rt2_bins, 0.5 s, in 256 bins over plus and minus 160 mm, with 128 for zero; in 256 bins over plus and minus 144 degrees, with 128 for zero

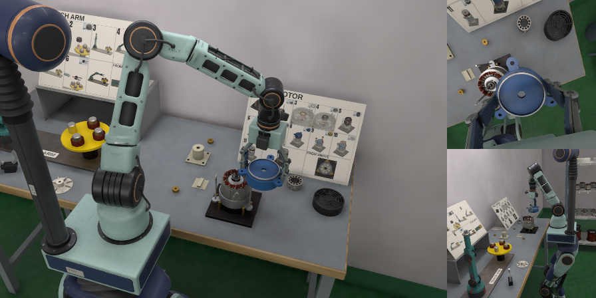R 314 -323 203, 0 -2 -100, -11 -99 2, 107. Base. Camera -639 -455 1057, 75 21 -63, 29 -96 3

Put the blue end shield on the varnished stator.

0 149 193 120 128 128 133 78 128 128 128
